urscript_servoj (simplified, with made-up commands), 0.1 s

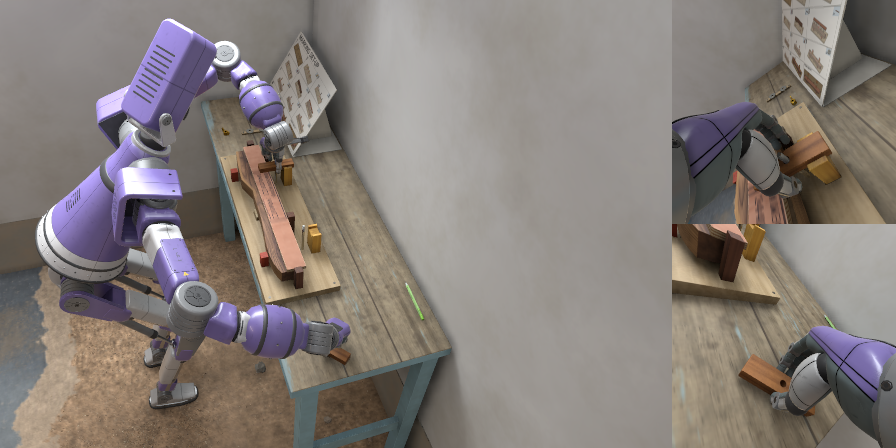R joints 106 88 -95 77 132 -52 -71, 449 -507 798, 0 1 -100, 76 65 0, 25, tips 15 26 124, 24 66 125, 7 66 125, -10 40 63. L joints 143 25 -119 107 94 -102 168, 477 156 888, 3 0 -100, 3 -100 0, 51, tips 15 -14 125, 24 -79 125, 7 -79 125, -10 -40 65. Torso joints 340. Base. Camera 109 -1254 2107, 28 64 -72, 94 -33 7
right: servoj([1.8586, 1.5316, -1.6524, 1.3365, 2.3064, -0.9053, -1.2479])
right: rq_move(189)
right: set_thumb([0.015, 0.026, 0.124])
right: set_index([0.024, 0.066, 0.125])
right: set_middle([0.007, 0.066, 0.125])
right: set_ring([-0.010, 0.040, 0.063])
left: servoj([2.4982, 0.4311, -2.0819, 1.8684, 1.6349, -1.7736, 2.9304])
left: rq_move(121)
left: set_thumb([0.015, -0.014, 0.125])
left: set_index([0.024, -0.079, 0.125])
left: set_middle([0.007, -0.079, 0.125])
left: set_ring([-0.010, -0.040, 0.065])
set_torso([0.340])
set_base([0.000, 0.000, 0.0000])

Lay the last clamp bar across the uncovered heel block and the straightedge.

right: servoj([1.8712, 1.5424, -1.6364, 1.3491, 2.2846, -0.9250, -1.2234])
right: rq_move(229)
right: set_thumb([0.017, 0.048, 0.117])
right: set_index([0.023, 0.055, 0.122])
right: set_middle([0.006, 0.056, 0.121])
right: set_ring([-0.010, 0.040, 0.060])
left: servoj([2.4986, 0.4317, -2.0819, 1.8694, 1.6349, -1.7736, 2.9308])
left: rq_move(123)
left: set_thumb([0.015, -0.015, 0.125])
